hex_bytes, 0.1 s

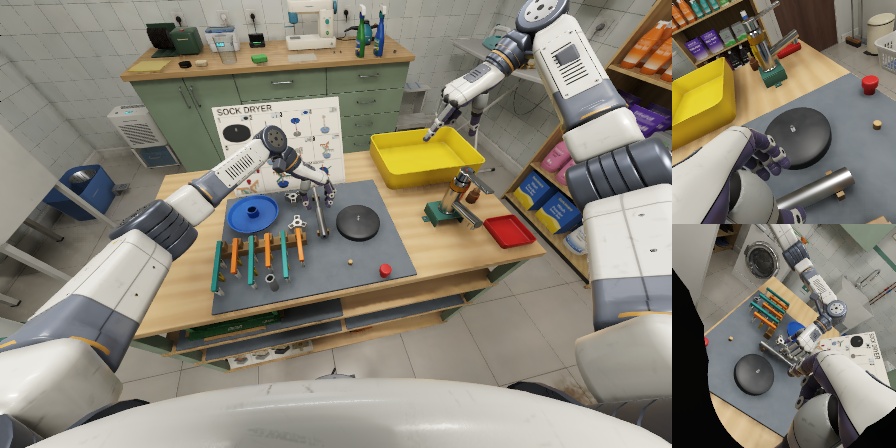R 271 282 500, 0 100 0, -98 0 -20, 72, tips 15 -12 123, 15 106 124, 6 44 74, -10 40 67, -21 39 60. L -55 502 480, 6 96 -26, -98 0 -21, 44, tips 15 -18 125, 21 -76 125, 4 -76 125, -12 -77 122, -27 -79 109. Camera 595, 0 78 63, 100 0 0

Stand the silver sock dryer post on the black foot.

8007FF8008008008004058008008008008008008008008008008008008008008007F27F68338008008008BA800800800800800800800800800800800800800800800
